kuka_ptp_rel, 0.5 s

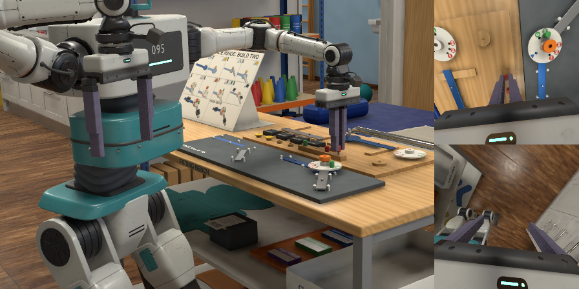R joints -9 111 31 129 -60 92 -133, 303 -319 239, 0 0 -100, 0 -100 0, 128. L joints 88 84 -96 100 88 -82 -7, 394 481 53, 0 0 -100, -40 -92 0, 11. Torso joints 334. Base. Camera 1107 -1222 522, -53 81 -24, 84 54 -4

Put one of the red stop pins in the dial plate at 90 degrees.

R: PTP_REL {A1 -0.08, A2 0.03, A3 -0.03, A4 -0.01, A5 -0.05, A6 -0.07, A7 -0.02}
L: PTP_REL {A1 2.85, A2 -1.07, A3 4.61, A4 6.33, A5 1.45, A6 -6.99, A7 22.49}
L: GRIP(0.3)
